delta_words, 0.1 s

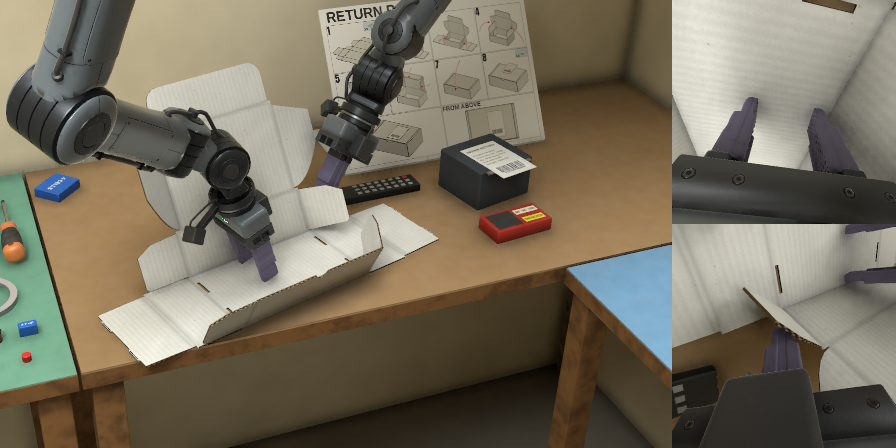R -7 860 1490, -43 80 -41, -62 -59 -52, 0. L -107 899 1337, 22 96 18, -62 0 78, 52. Base. Camera 917, 1 53 85, 100 -2 0

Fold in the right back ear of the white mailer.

R left 10 up 10 near 24 tipnear 3 tipleft 4 open 1 L right 1 down 8 near 3 tipaway 0 open 1
